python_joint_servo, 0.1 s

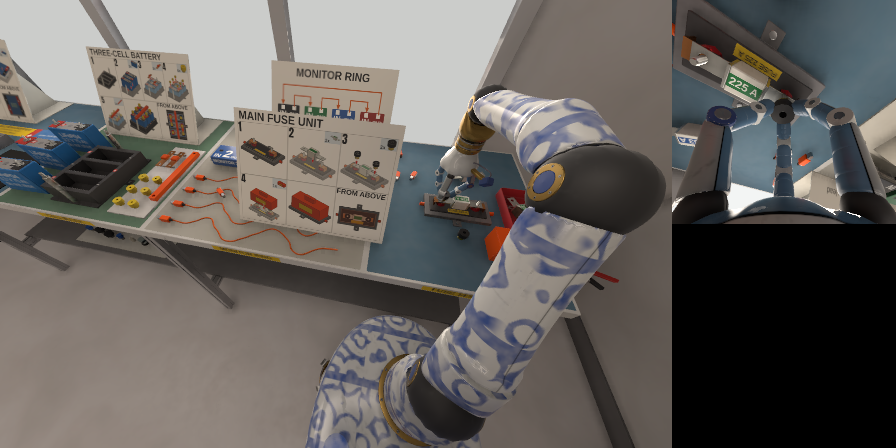R joints 21 27 23 82 -11 74 -89, 554 -44 62, -1 -1 -100, -4 100 -1, 21, tips 0 -21 146, 16 10 146, -14 7 146. Torso joints 375. Base. Camera 14 167 542, 60 13 -79, 21 -98 0
arm.servo_j([0.367, 0.466, 0.404, 1.428, -0.193, 1.290, -1.559])
arm.gripper.move(0.021)
arm.move_thumb(0.000, -0.021, 0.146)
arm.move_index(0.016, 0.010, 0.146)
arm.move_middle(-0.014, 0.007, 0.146)
torso.move(0.375)
base.move(0.000, 0.000, 0.000)

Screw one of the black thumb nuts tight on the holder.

arm.servo_j([0.300, 0.450, 0.302, 1.432, -0.140, 1.288, -1.083])
arm.gripper.move(0.006)
arm.move_thumb(0.000, -0.003, 0.137)
arm.move_index(-0.007, -0.003, 0.131)
arm.move_middle(0.009, -0.005, 0.130)
